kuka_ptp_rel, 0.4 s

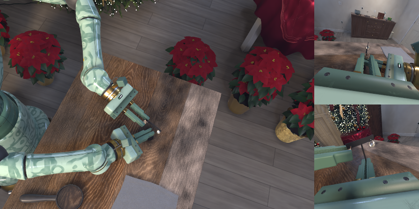R joints 76 7 -60 40 128 -32 121, 763 16 967, 59 77 -24, 79 -61 -2, 3. L joints 101 19 -108 82 24 -51 -71, 731 30 1017, 92 -27 -28, -29 -96 -3, 15. Torso joints 281. Camera 792 -385 1924, -4 47 -88, 94 31 13

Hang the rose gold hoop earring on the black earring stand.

R: PTP_REL {A1 0.10, A2 0.23, A3 -0.17, A4 0.31, A5 -0.07, A6 0.04, A7 0.35}
R: GRIP(0.0)
L: PTP_REL {A1 -0.54, A2 0.22, A3 0.03, A4 0.31, A5 -0.70, A6 -0.25, A7 0.42}
L: GRIP(0.3)
